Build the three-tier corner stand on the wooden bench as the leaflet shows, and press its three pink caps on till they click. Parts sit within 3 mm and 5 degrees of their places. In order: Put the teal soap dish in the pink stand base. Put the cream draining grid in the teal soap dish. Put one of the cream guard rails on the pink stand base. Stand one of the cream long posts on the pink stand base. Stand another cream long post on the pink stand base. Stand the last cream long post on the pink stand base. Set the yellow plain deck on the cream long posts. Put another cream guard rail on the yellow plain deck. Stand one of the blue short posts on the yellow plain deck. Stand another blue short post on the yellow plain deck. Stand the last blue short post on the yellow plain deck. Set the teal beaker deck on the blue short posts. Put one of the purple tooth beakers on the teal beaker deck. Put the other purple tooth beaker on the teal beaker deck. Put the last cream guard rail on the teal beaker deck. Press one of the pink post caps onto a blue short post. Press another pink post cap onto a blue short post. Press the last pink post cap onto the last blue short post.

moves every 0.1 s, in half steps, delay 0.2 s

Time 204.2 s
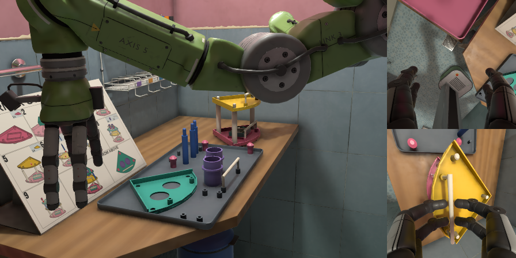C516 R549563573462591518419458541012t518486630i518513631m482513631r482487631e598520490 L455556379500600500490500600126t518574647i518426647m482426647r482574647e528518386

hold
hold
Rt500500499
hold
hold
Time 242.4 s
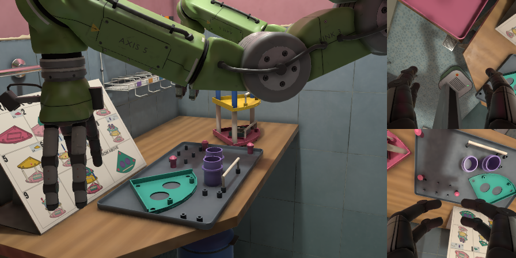C516 R493555512490599502490501401032t518476631i518524631m482524631r482476630e568514480 L455556379500600500490500600126t518574647i518426647m482426647r482574647e528517386

R455578440500468496500
R455578440500470496500
R457576442502472496500
R459572448502474498500
R466562456502476498500
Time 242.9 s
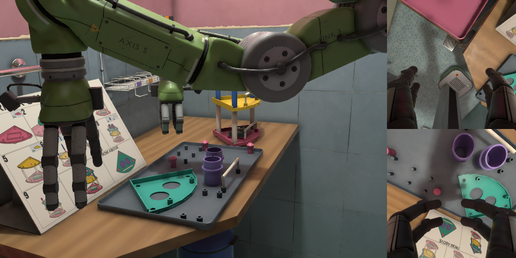C516 R481575496496600499517500402032t518476631i518524631m482524631r482476630e558519476 L455556379500600500490500600126t518574647i518426647m482426647r482574647e528517386

R474552465502480498500
R483542477500486500500
R491532488500494502500
R498520496
R502508500
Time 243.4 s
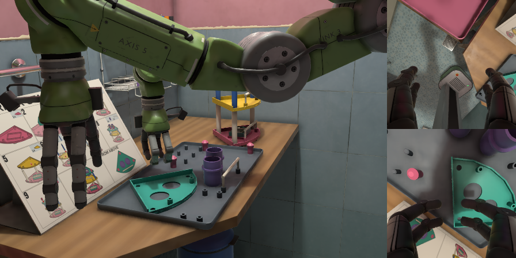C516 R472591485501600500536500407032t518476631i518524631m482524631r482476630e548519473 L455556379500600500490500600126t518574647i518426647m482426647r482574647e528517386

hold
hold
hold
R502506500t500506500i500494500m500495500r500505500
R504514498
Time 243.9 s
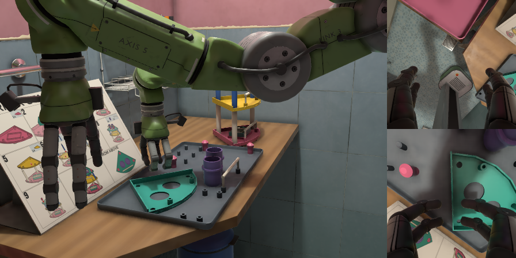C516 R472594484500600500537500407032t518476631i518524631m482524631r482476630e548520472 L455556379500600500490500600126t518574647i518426647m482426647r482574647e528517386

R504520498m500495500r500505500
R504524500t500500499i500498498m500498499r500502499
R504526500t500502498i500496497m500496498r500504498
R504526500t500498500i500499500m500499500r500500501
R502520500t500500499i500497500m500497500r500503500
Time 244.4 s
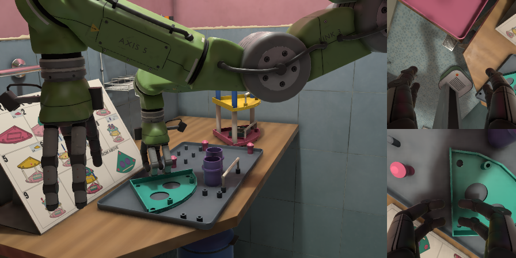C516 R472599484500600500537500407021t518481630i518518630m482519630r482481630e547520472 L455556379500600500490500600126t518574647i518426647m482426647r482574647e528517386

R502514500t500500501i500501501m500501501r500499501
Ri500501501
R504500502
hold
hold
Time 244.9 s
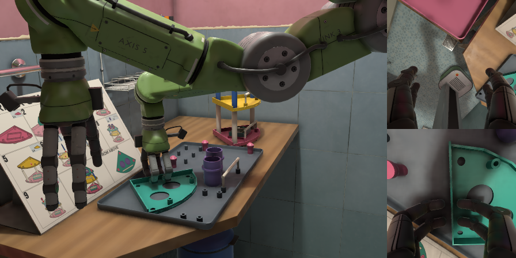C516 R472603484500600500537500407019t518482630i518517630m482517630r482482630e546520472 L455556379500600500490500600126t518574647i518426647m482426647r482574647e528517386

R502498500t500503500i500497500m500498500r500503500
Rt500505500i500495500m500495500r500505500
Ri500495500
Rt500504500i500495500m500495500r500505500
Rt500503500i500495500m500495500r500505500
Rt500503500i500495500m500495500r500505500
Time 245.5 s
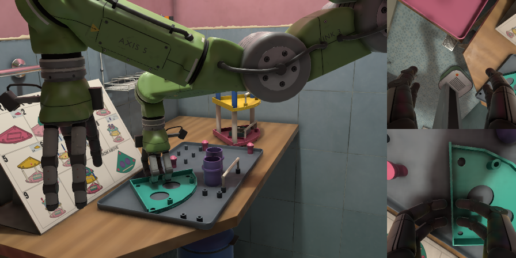C516 R472603484500600500537500407012t518486630i518514631m482515630r482486630e546521472 L455556379500600500490500600126t518574647i518426647m482426647r482574647e528517386

Rt500503500i500495500m500495500r500505500
Rt500503500i500495499m500495500r500505500
Rt500504500i500495499m500495500r500505500
Rt500504500i500500499m500501500r500500499
Rt500502498i500495497m500495497r500505497
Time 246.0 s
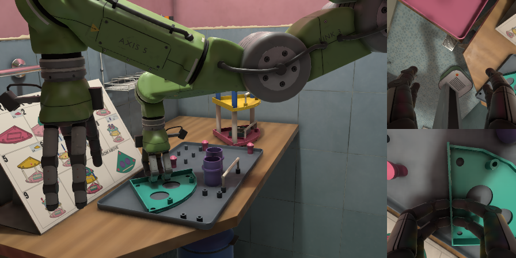C516 R472603484500600500537500407002t518490631i518508631m482508631r482492631e546521472 L455556379500600500490500600126t518574647i518426647m482426647r482574647e528517386

Rt500507494i500486491m500487491r500513491
Rt500511490i500478484m500479484r500521485
Rt500513490i500478483m500479484r500522484
Ri500479484
R502494500t500512491
R502488500
R502476500
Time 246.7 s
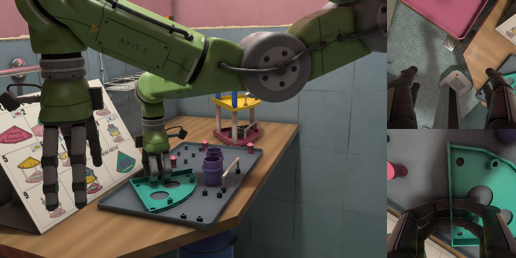C516 R472603484500600500537500407000t518493630i518507630m482507630r482493630e546521472 L455556379500600500490500600126t518574647i518426647m482426647r482574647e528517386

R504468500
R504462500
R504464500
R502476500
R502490500
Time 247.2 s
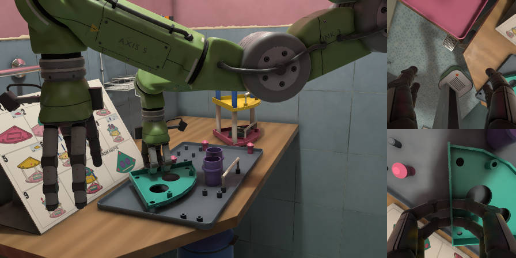C516 R472597484499600500537501407000t518493629i518507630m482507630r482493630e548520472 L455556379500600500490500600126t518574647i518426647m482426647r482574647e528517386

hold
hold
R502484500
R504468502
R506448506
R511434511
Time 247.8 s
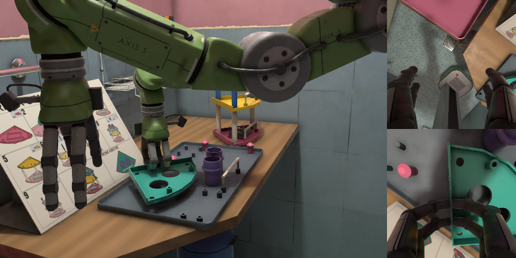C516 R472594484500600500537500407000t518493629i518507630m482507630r482493630e548520472 L455556379500600500490500600126t518574647i518426647m482426647r482574647e528517386

R515414523
R522404535498500498500
R529400547
R533404556
R539410564498502498500
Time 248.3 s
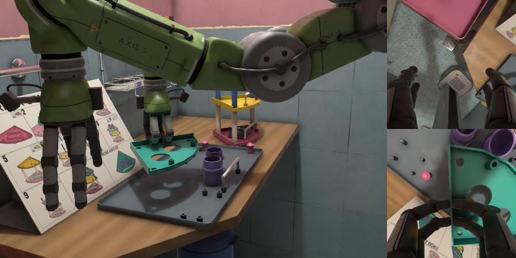C516 R474578487499600500537501407000t518493629i518507630m482507630r482493630e551516474 L455556379500600500490500600126t518574647i518426647m482426647r482574647e528517386

R542416570
R544422576
R548428580
R551436585498502498500
R553444589
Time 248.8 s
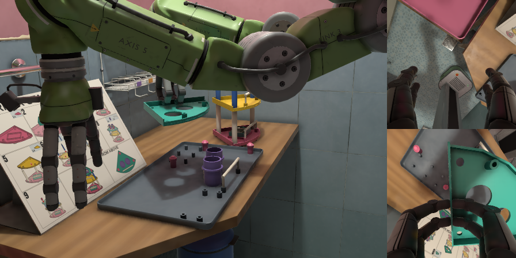C516 R483555503499600499536500407000t518493629i518507630m482507630r482493630e556507481 L455556379500600500490500600126t518574647i518426647m482426647r482574647e528517386

R555452593
R555458595500502498500
R557466595
R557472597498502498500
R557480599e515474549
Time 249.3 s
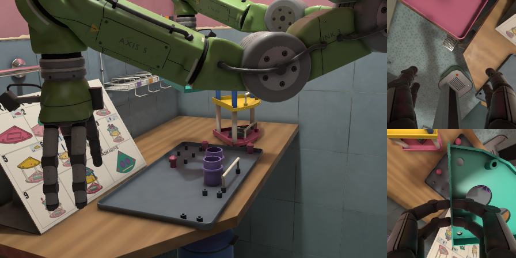C516 R497540528499600498535499406000t518493629i518507630m482507630r482493630e561499491 L455556379500600500490500600126t518574647i518426647m482426647r482574647e528517386

R559486599e515480549
R559492599500502500500e515490551
R559494599e513490555
R557496599500502500500
R557498599
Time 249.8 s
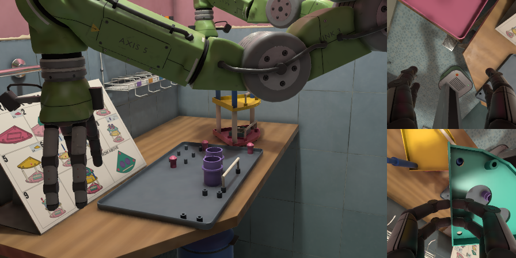C516 R511536553500600497534497406000t518493629i518507630m482507630r482493630e565494504 L455556379500600500490500600126t518574647i518426647m482426647r482574647e528517386

R557500597500502500500
R557500597
R553500591502502500500
R548500582502502500500
R540504566
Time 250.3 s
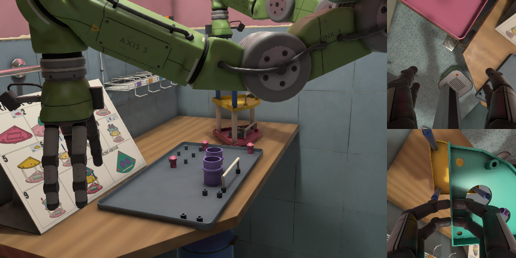C516 R525536579500600495532495405000t518493629i518507630m482507630r482493630e568490520 L455556379500600500490500600126t518574647i518426647m482426647r482574647e528517386

R531506550
R518514529
R509516512
R502512500
R500504496
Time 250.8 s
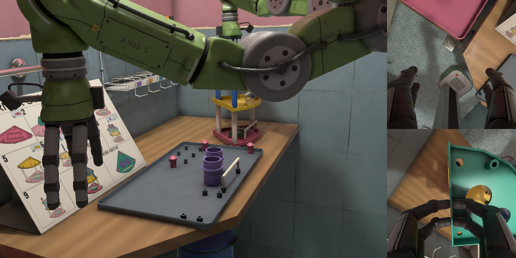C516 R535538596501600495531495405000t518493629i518507630m482507630r482493630e571486531 L455556379500600500490500600126t518574647i518426647m482426647r482574647e528517386

hold
hold
hold
Rt500511493m500479484
R502498496
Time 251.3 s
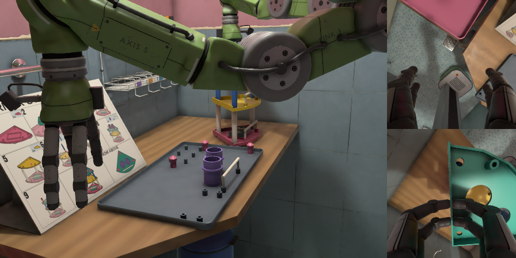C516 R535540596500600496531496405000t518493629i518507630m482507630r482493630e571488531 L455556379500600500490500600126t518574647i518426647m482426647r482574647e528517386

R502498494
hold
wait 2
R500502496
R498506494498500498500
R498508494
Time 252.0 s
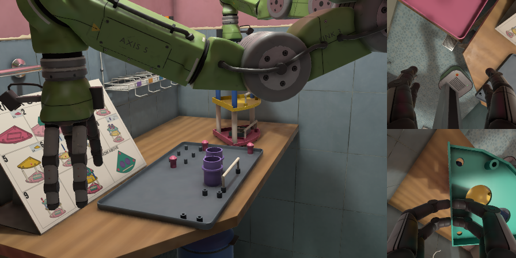C516 R534540596500600496531496405000t518493630i518507630m482507630r482493630e571488531 L455556379500600500490500600126t518574647i518426647m482426647r482574647e528517386

R500506496
R502506498
R504508498
R504512498
R502516496
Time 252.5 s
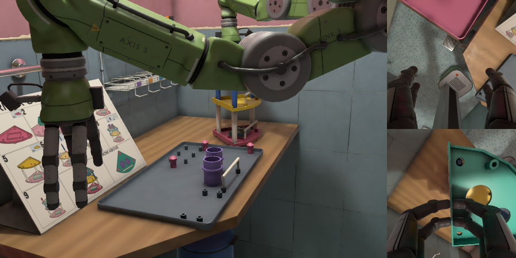C516 R534542595501600495531495405000t518493630i518507630m482507630r482493630e570489531 L455556379500600500490500600126t518574647i518426647m482426647r482574647e528517386

R502520496
R502518496
R502512498
R502508498
hold
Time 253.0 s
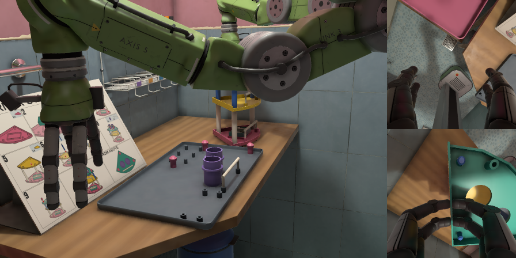C516 R534547595501600495531495405000t518493630i518507630m482507630r482493630e570491531 L455556379500600500490500600126t518574647i518426647m482426647r482574647e528517386

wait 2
Rt500506497i500488493m500488493r500512493
Rt500501500i500499500m500499500r500501500
Rt500499500i500501500m500501500r500499500
Rt500498500i500502500m500502500r500498500
Rt500498499i500502499m500502499r500498499
Rt500497500i500503500m500503500r500497500
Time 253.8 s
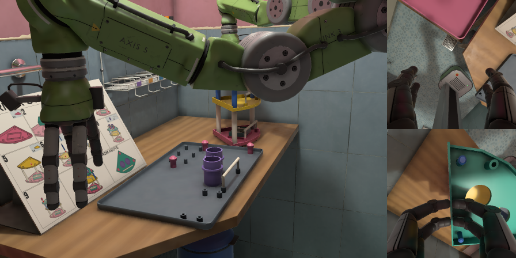C516 R534548595501600495531495405000t518491630i518508631m482508631r482492631e570492531 L455556379500600500490500600126t518574647i518426647m482426647r482574647e528517386

Rt500491500i500510500m500509500r500491500
Ri500509500
hold
hold
hold
hold
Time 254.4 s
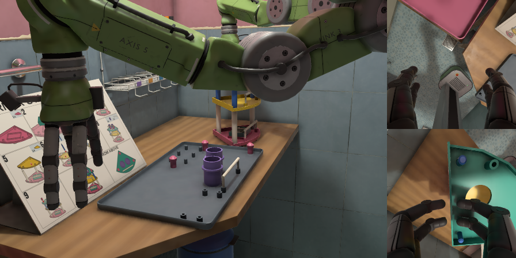C516 R534548595501600495531495405019t518482630i518517630m482517630r482483630e570492531 L455556379500600500490500600126t518574647i518426647m482426647r482574647e528517386

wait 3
R502488496e500498500 L502490498500500500500e498490500
R502472496e500482500 L502474498e498476500
R502456498e498464500 L502456498e496460500
R502448498e498452500 L502448498e496452500
R502448496e498450500 L502450498e496452500
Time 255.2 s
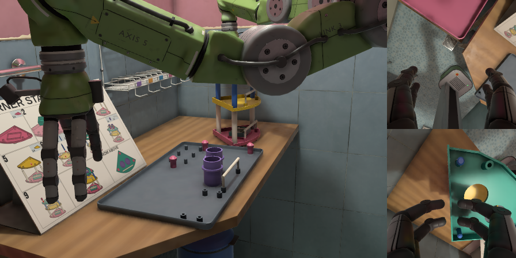C516 R534544595501600495531495405021t518481630i518518630m482518630r482482630e570491531 L455552379500600500490500600126t518574647i518426647m482426647r482574647e528515386

R502452496e500452500 L502454498e498454500
R502456498e500454500 L500456498e498456500
R502460498e500458500 L500460498e498460500
R502470498e500464498 L500472500e500470502
hold
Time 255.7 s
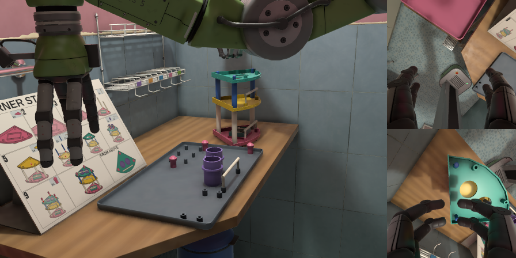C516 R534532595501600495531495405021t518481630i518518630m482518630r482482630e570479531 L455540379500600500490500600126t518574647i518426647m482426647r482574647e528503386

L502498498
hold
L502498498
hold
R502494496t500496500i500505500m500505500r500495500
R502482492502502500500t500490501i500510500m500510500r500490500
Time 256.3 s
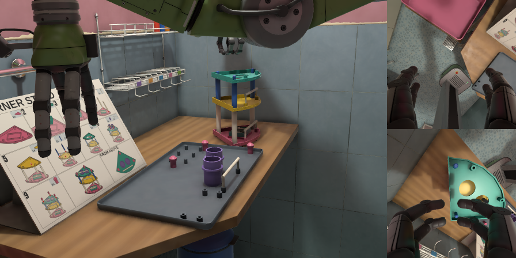C516 R534530595501600495531495405021t518481630i518518630m482518630r482482630e570474531 L455537379500600500490500600126t518574647i518426647m482426647r482574647e528499386

R499472482502506500500t500486503i500515503m500515503r500485503
R494470462500514500500t500485508i500517509m500517509r500483509
R491474442500524500500t500489509i500513509m500513509r500487509
R486476425500532500500
R484478417500536500500
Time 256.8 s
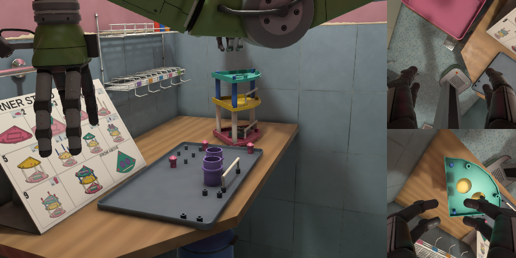C516 R533525592501600496527496404047t518468633i518532634m482531634r482468634e570475528 L455537379500600500490500600126t518574647i518426647m482426647r482574647e528499386

R483482413500538500500t500497502
R483490413498540500500t500499500
R481502413498540500500t500500499
R481516415498538500500t500501499
R481530415498538500500
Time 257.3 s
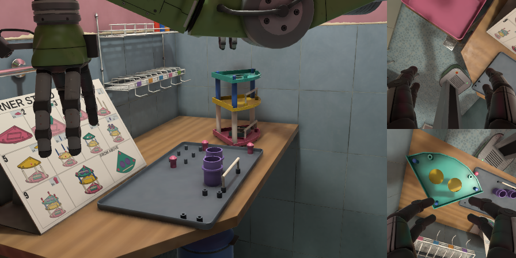C516 R529521574499600498499498400062t518461641i518539640m482539640r482461640e573478512 L455537379500600500490500600126t518574647i518426647m482426647r482574647e528499386

R483538415498538500500
R483544415498538498500
R484550417498540498500
R484558419498540500500
R484562419500538500500
